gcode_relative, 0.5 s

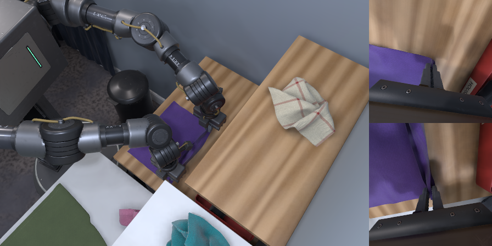R 643 -6 826, 2 -1 -100, 98 -19 2, 10. L 686 222 825, 2 0 -100, 98 -19 2, 3. Base. Camera 858 -269 1842, -23 41 -88, 90 44 -3

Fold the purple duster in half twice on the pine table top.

T1 G91 G1 X-19.9 Y3.8 Z28.6 A-0.6 B-4.9 C0.0 S7.5
T2 G91 G1 X-19.5 Y4.4 Z28.9 A-1.0 B-4.9 C0.0 S3.6
